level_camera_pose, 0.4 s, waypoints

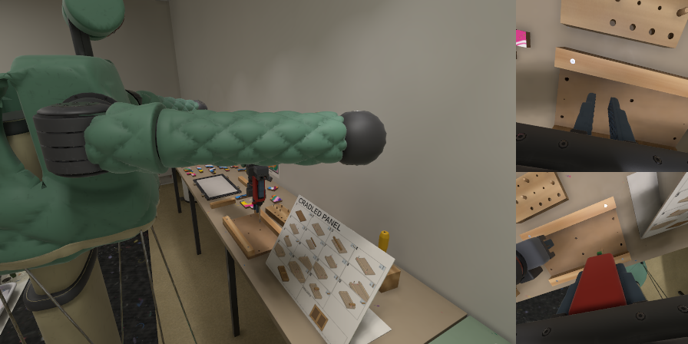R -11 466 997, -1 100 -1, 33 -1 -94, 42. L -26 629 1153, 0 100 0, 45 0 -89, 20. Base. Camera 1515, -1 36 93, 100 3 0
R497617499499600499533499406042 L494657538500600500545500411020 B500500500

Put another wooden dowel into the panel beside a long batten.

R497616499499600499533500406032 L532659536500600500545500411020
